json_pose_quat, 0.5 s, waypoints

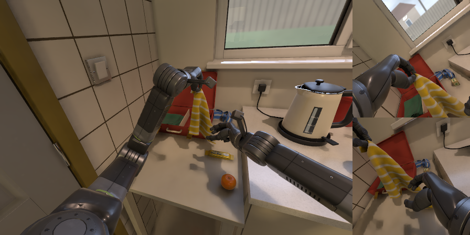R 537 313 974, -15 85 -51, 98 18 2, 36, tips 15 21 124, 24 72 125, 6 72 125, -10 40 67, -22 39 59. L 567 406 1142, 58 21 -79, -74 -27 -61, 0, tips 17 -43 122, 23 -56 125, 6 -56 124, -10 -43 56, -22 -42 51. Base. Head 44 26. Camera 113 67 1339, 60 63 -50, 69 -72 -7
{"right": {"position": [0.537, 0.313, 0.974], "rotation": [0.375, -0.553, -0.672, -0.321], "gripper": 0.036, "thumb": [0.015, 0.021, 0.124], "index": [0.024, 0.072, 0.125], "middle": [0.006, 0.072, 0.125], "ring": [-0.010, 0.040, 0.067], "little": [-0.022, 0.039, 0.059]}, "left": {"position": [0.567, 0.406, 1.142], "rotation": [0.266, -0.774, 0.544, -0.185], "gripper": 0.000, "thumb": [0.017, -0.043, 0.122], "index": [0.023, -0.056, 0.125], "middle": [0.006, -0.056, 0.124], "ring": [-0.010, -0.043, 0.056], "little": [-0.022, -0.042, 0.051]}, "base": [0.000, 0.000, 0.000], "head": [0.771, 0.451]}

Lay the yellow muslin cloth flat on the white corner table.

{"right": {"position": [0.533, 0.379, 0.962], "rotation": [0.396, -0.570, -0.623, -0.362], "middle": [0.006, 0.073, 0.125], "little": [-0.021, 0.039, 0.060]}, "left": {"position": [0.567, 0.405, 1.142], "thumb": [0.017, -0.053, 0.118], "index": [0.023, -0.051, 0.123], "middle": [0.005, -0.051, 0.121]}, "head": [0.768, 0.451]}
